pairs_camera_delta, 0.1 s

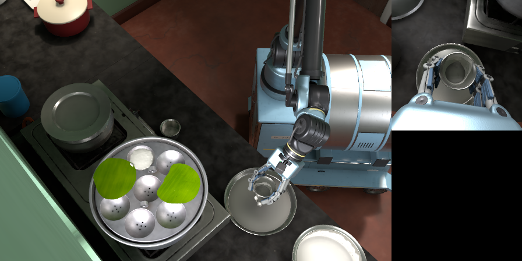R 202 188 1310, -48 74 47, -63 -66 41, 58. Camera 1317, -2 -51 -86

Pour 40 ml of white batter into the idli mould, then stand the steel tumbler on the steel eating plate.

position x=+0 y=+11 z=+16 grip=-38
